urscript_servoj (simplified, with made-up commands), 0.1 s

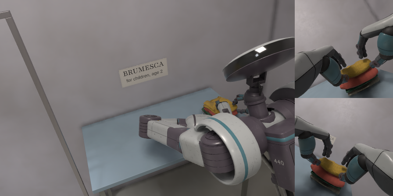R joints 94 94 -112 139 -59 -49 133, 543 -329 118, 73 21 -65, 66 3 75, 32, tips 22 32 153, 30 84 154, 6 85 154. L joints 100 13 -111 125 -23 -97 106, 563 -223 116, 68 -33 -66, -66 14 -74, 30, tips 21 -33 153, 30 -83 154, 6 -84 154. Torso joints 421. Base. Camera -385 609 1030, 80 -30 -53, -42 -90 -13
right: servoj([1.6483, 1.6368, -1.9520, 2.4325, -1.0322, -0.8581, 2.3129])
right: rq_move(186)
right: set_thumb([0.022, 0.032, 0.153])
right: set_index([0.030, 0.084, 0.154])
right: set_middle([0.006, 0.085, 0.154])
left: servoj([1.7479, 0.2193, -1.9355, 2.1824, -0.4080, -1.6936, 1.8565])
left: rq_move(191)
left: set_thumb([0.021, -0.033, 0.153])
left: set_index([0.030, -0.083, 0.154])
left: set_middle([0.006, -0.084, 0.154])
set_torso([0.421])
set_base([0.000, 0.000, 0.0000])

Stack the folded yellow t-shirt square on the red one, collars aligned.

right: servoj([1.6579, 1.6676, -1.9268, 2.4655, -0.9505, -0.8114, 2.2614])
right: set_thumb([0.021, 0.032, 0.154])
right: set_index([0.030, 0.084, 0.155])
right: set_middle([0.006, 0.084, 0.154])
left: servoj([1.7526, 0.2199, -1.9082, 2.2096, -0.3580, -1.7035, 1.8344])
left: rq_move(188)
left: set_thumb([0.021, -0.032, 0.153])
left: set_index([0.030, -0.084, 0.154])
